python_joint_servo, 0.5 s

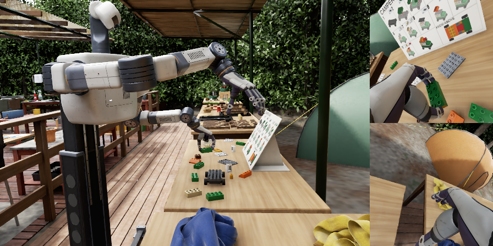R joints 90 5 -80 79 -128 89 -109, 620 77 354, 0 0 -100, 100 0 0, 96, tips 15 -12 123, 21 106 124, 4 106 125, -13 107 122, -28 104 102. L joints -45 26 40 124 22 -65 39, 256 546 84, 0 0 -100, -66 -75 0, 58, tips 15 -9 125, 24 -82 125, 7 -82 125, -10 -42 56, -22 -42 51. Torso joints 731. Base. Camera 905 -874 468, -48 87 -15, 88 48 -4
right.servo_j([1.566, 0.087, -1.389, 1.385, -2.227, 1.550, -1.898])
right.gripper.move(0.096)
right.move_thumb(0.015, -0.012, 0.123)
right.move_index(0.021, 0.106, 0.124)
right.move_middle(0.004, 0.106, 0.125)
right.move_ring(-0.013, 0.107, 0.122)
right.move_little(-0.028, 0.104, 0.102)
left.servo_j([-0.785, 0.460, 0.706, 2.160, 0.380, -1.126, 0.684])
left.gripper.move(0.058)
left.move_thumb(0.015, -0.009, 0.125)
left.move_index(0.024, -0.082, 0.125)
left.move_middle(0.007, -0.082, 0.125)
left.move_ring(-0.010, -0.042, 0.056)
left.move_little(-0.022, -0.042, 0.051)
torso.move(0.731)
base.move(0.000, 0.000, 0.000)

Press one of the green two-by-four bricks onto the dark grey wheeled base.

right.servo_j([1.566, 0.087, -1.389, 1.383, -2.227, 1.549, -1.898])
left.servo_j([-0.913, 0.784, 0.552, 2.144, 0.805, -0.789, 0.180])
left.gripper.move(0.044)
left.move_thumb(0.017, -0.031, 0.122)
left.move_index(0.023, -0.071, 0.124)
left.move_middle(0.006, -0.072, 0.123)
left.move_ring(-0.010, -0.043, 0.056)
left.move_little(-0.021, -0.042, 0.051)
